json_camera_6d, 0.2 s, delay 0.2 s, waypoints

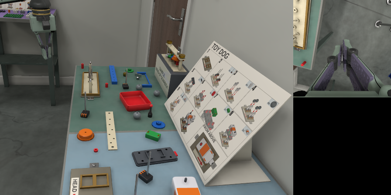R -396 -174 1044, -5 89 46, -88 18 -45, 3. Base. Camera 497, 10 -88 -46
{"arm": {"position": [-0.396, -0.174, 1.044], "rotation": [0.480, 0.423, -0.769, -0.876, 0.181, -0.447], "gripper": 0.003}, "base": [0.000, 0.000, 0.000]}

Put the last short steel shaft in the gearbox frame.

{"arm": {"position": [-0.348, -0.180, 1.047], "rotation": [0.633, 0.044, -0.773, -0.676, 0.517, -0.525], "gripper": 0.000}, "base": [0.000, -0.001, 0.001]}
